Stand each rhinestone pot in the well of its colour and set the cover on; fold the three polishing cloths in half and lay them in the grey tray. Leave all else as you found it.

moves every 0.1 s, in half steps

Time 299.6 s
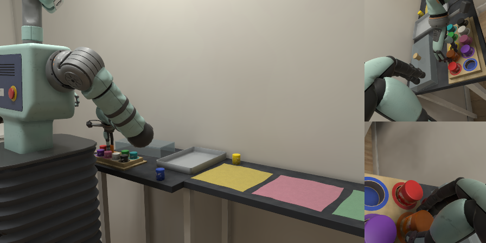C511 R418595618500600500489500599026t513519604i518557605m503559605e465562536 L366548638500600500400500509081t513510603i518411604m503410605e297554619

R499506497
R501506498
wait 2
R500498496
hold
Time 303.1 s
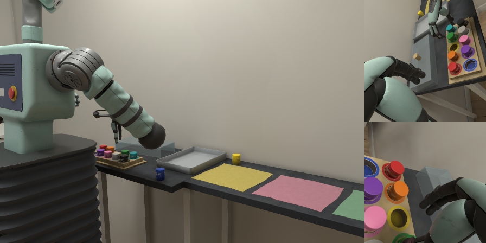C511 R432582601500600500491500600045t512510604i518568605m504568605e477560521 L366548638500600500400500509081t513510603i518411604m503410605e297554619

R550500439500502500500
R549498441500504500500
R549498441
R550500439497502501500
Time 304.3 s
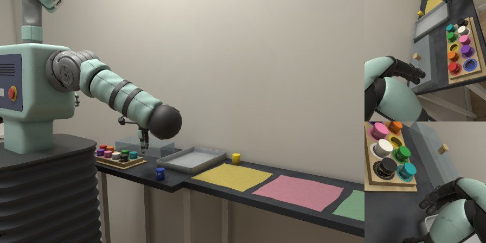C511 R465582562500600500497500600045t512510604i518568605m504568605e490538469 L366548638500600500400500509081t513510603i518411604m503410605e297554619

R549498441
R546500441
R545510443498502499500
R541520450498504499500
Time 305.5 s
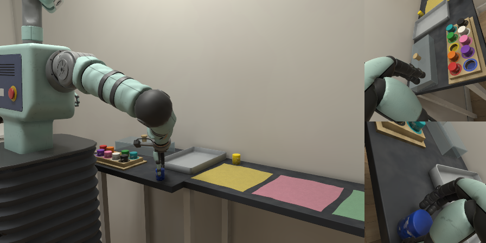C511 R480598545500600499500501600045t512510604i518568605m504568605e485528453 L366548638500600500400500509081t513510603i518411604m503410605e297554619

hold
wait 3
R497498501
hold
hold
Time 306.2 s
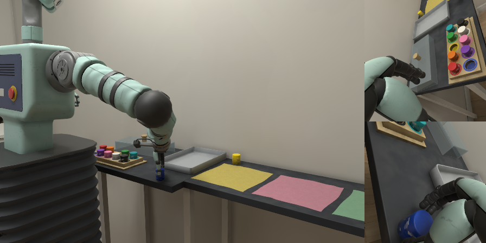C511 R480598545500600499500501600045t512510604i518568605m504568605e485529454 L366548638500600500400500509081t513510603i518411604m503410605e297554619

R498496499
hold
Rt500503500i500497500m500497500
Rt500505500i500495500m500495500
Rt500505500
Rt500505500i500494500m500495500
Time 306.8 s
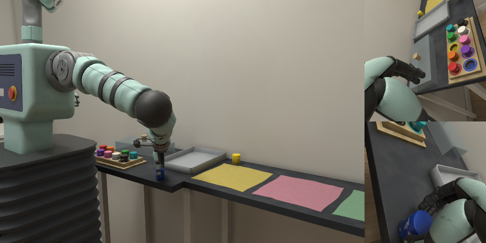C511 R480598545500600499500501600037t513514605i518564606m504564605e485528454 L366548638500600500400500509081t513510603i518411604m503410605e297554619

Rt500504500i500494500m500495500
Rt500504500i500494500m500495500
Rt500504500i500494500m500495500
Rt500499500i500494500m499500500
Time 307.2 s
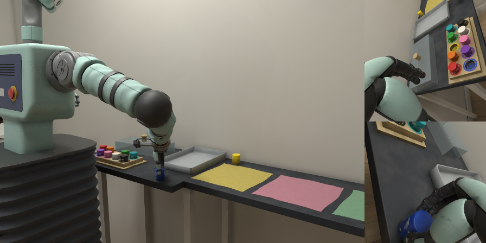C511 R480598545500600499500501600028t513517605i518558606m504559605e485528454 L366548638500600500400500509081t513510603i518411604m503410605e297554619

Rt500503499i499497499m500499499
Rt501509498i499495498m500498499
Rt501514497i499494498m500497499
Rt501511498i500495498
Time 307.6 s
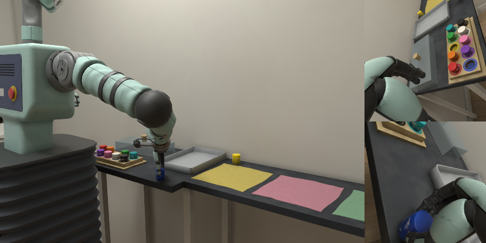C511 R480598545500600499500501600027t513518604i518557605m503559605e485528454 L366548638500600500400500509081t513510603i518411604m503410605e297554619

Ri500494499
hold
hold
R498488499
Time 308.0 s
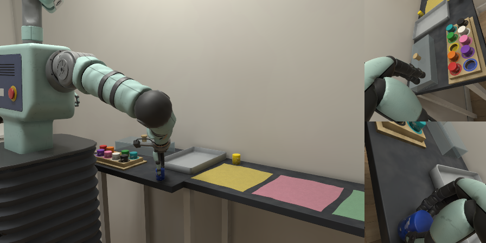C511 R480598545500600499500501600027t513518604i518557606m503559605e485528454 L366548638500600500400500509081t513510603i518411604m503410605e297554619

R498476499
R499464497
R498456499
R498446499503500499500
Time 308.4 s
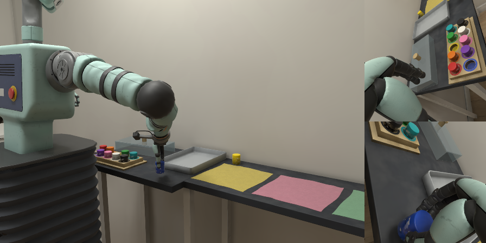C511 R480591545500600499500501600027t513518604i518557606m503559605e486523453 L366548638500600500400500509081t513510603i518411604m503410605e297554619

R497436501
R484436511
R470444524t501511498i500492498m500496499
R455464536500498500500t501512498
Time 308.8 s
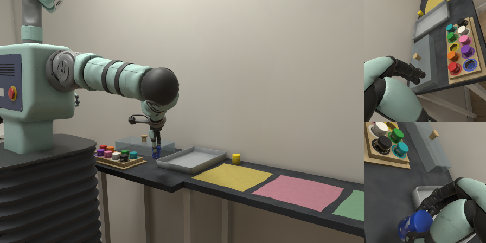C511 R475578549501600500500500600027t513518604i518557606m503558605e489515455 L366548638500600500400500509081t513510603i518411604m503410605e297554619

R444484548500496500500t501513497i499491497
R441494553e504604556
R439496552502496501500e460660560
R440498551m501496499e417692570
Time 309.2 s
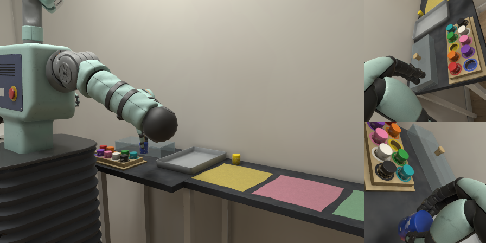C511 R462577561500600501497499600026t513519604i518557605m503558605e487540466 L366548638500600500400500509081t513510603i518411604m503410605e297554619

R441496549500498500500e428644583
R438496550e465576588
R439496552500498500500e484544586
R442496552500496500500e485534584
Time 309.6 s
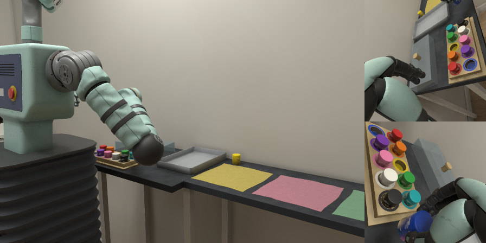C511 R450577571500600500496500600026t513519604i517557605m504558605e477562485 L366548638500600500400500509081t513510603i518411604m503410605e297554619

R440496551
R440496551500498500500
R441496549502498501500
R441496549502496501500
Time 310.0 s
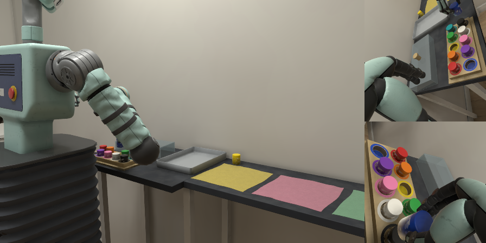C511 R436577584500600500494500600026t513519604i517557605m504558605e472568503 L366548638500600500400500509081t513510603i518411604m503410605e297554619

R441496549
R441496549500498500500
R441496549502496501500
R441496549
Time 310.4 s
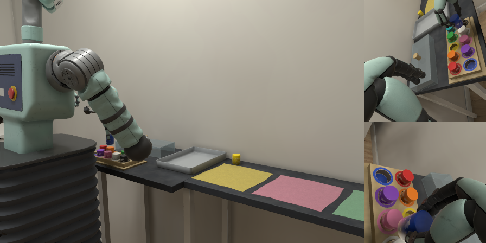C511 R422577596500600500492500600026t513519604i517557605m504558605e464569519 L366548638500600500400500509081t513510603i518411604m503410605e297554619

R441498549502498501500e471492564
R441496549502498501500e493474572
R443496550500496500500e502462575
R444498548e487468566
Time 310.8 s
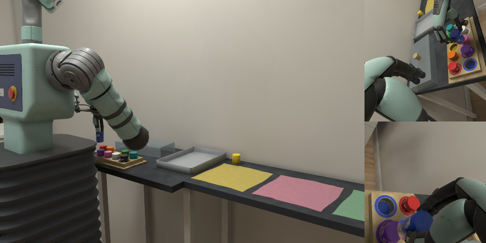C511 R411577606501600500490500599026t513519604i517557605m504558605e461565536 L366548638500600500400500509081t513510603i518411604m503410605e297554619

R445502547502498501500
R456516539
R469534526
R487542511502498501500
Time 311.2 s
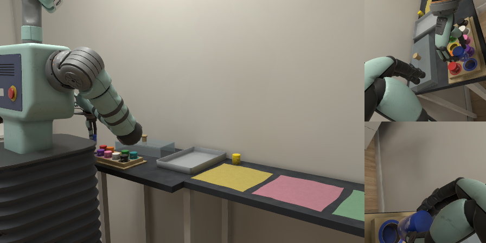C511 R400583615501600500489500599026t513519604i517557605m504558605e454562544 L366548638500600500400500509081t513510603i518411604m503410605e297554619

R497540501
R502532497
R502522497
R501510498
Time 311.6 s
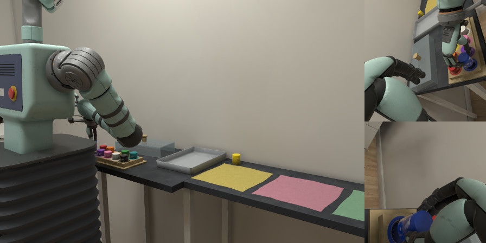C511 R400589616501600500488500599026t513519604i517557605m504558605e454564542 L366548638500600500400500509081t513510603i518411604m503410605e297554619

hold
hold
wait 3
Rt500513497i500492498m500495498
R500498496
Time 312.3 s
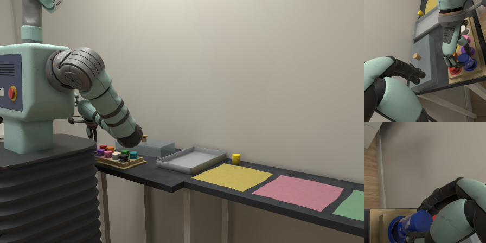C511 R400590616500600500488500599026t513519604i518557605m504558605e455564541 L366548638500600500400500509081t513510603i518411604m503410605e297554619

hold
hold
hold
hold
R502500497
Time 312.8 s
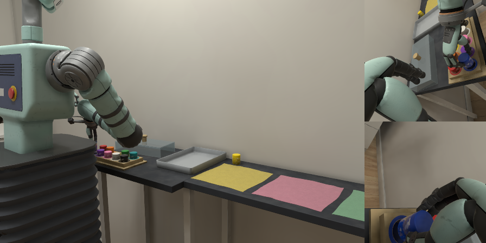C511 R400590615500600500488500599026t512519604i518557605m504558605e455564541 L366548638500600500400500509081t513510603i518411604m503410605e297554619

R502504497
R499506497
R499508497
R499508497
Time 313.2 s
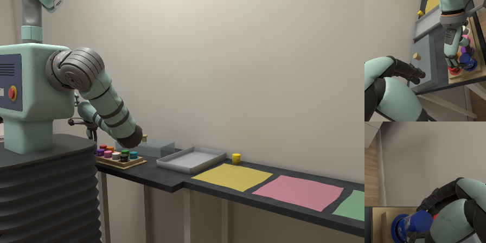C511 R400591615500600500488500599026t512519604i518557605m504558605e455564540 L366548638500600500400500509081t513510603i518411604m503410605e297554619

R501508498t502513497
R501508498
R499506497
R500506496
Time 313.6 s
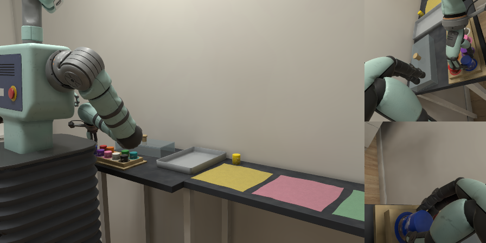C511 R400594615500600500488500599026t512519604i518557605m504558605e455565540 L366548638500600500400500509081t513510603i518411604m503410605e297554619

R500506496
R501506498
hold
R499500497
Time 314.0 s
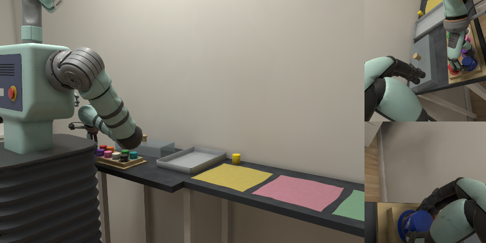C511 R401596615500600500488500599026t513519604i518557605m504558604e455565539 L366548638500600500400500509081t513510603i518411604m503410605e297554619

R499498497
hold
hold
Rt501507499i500496499m500498499
Rt501500500i500499500m500499500
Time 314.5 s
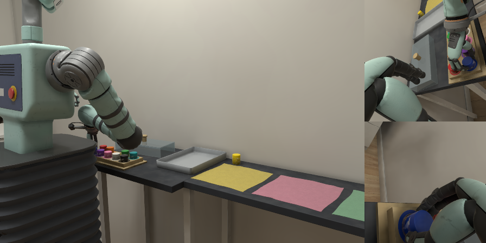C511 R401596615500600500488500599027t513518604i518557605m504559604e455565539 L366548638500600500400500509081t513510603i518411604m503410605e297554619

Rt500499500i500501500m500501500
Rt500499500i500502500m500502500
Rt500498500i500502500m500503500
Rt500498500i500503500m500503500
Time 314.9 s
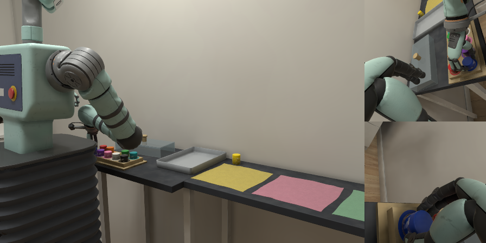C511 R401596615500600500488500599031t513516604i518559605m503560605e455565539 L366548638500600500400500509081t513510603i518411604m503410605e297554619

Rt500493500i500508500m500507500
Rt500495500i500508500
hold
hold
Rm500501501
